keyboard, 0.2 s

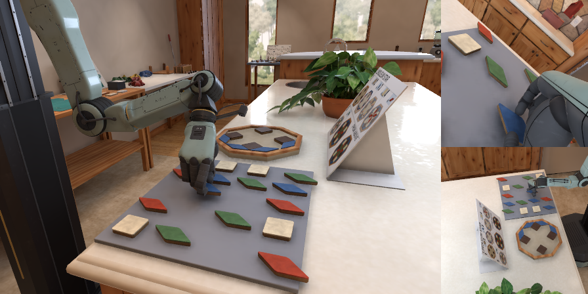R -45 354 635, 0 100 0, -21 0 -98, 18, tips 22 30 129, 23 82 131, 8 52 82, -13 49 73. Base. Camera 1297, -1 36 93, 100 3 0

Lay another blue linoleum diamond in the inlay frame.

> d4 r13 w22 q6 x15 middle 0 0 -2 ring 0 1 -1
